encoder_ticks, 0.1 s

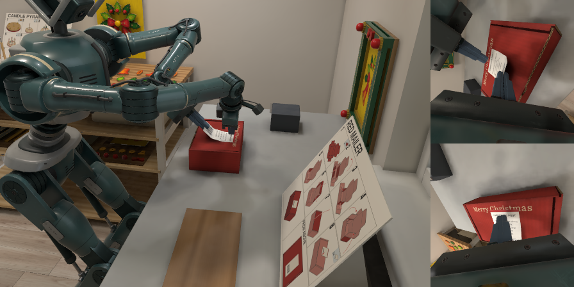R joints 92 9 -96 67 -68 64 -131, 535 75 888, -2 46 -89, 5 -89 -46, 0. L joints 103 26 -114 130 42 -86 26, 446 81 891, 73 4 -68, -68 -4 -73, 0. Torso joints 310. Base. Camera 666 -1046 1408, -14 88 -45, 99 17 2
3096,2156,954,2805,1272,2773,557,0,3220,2348,754,3528,2530,1069,2340,0,310,0,0,2048

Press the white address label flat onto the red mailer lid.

3090,2140,935,2807,1270,2739,566,0,3215,2341,735,3527,2515,1074,2357,0,312,0,0,2048
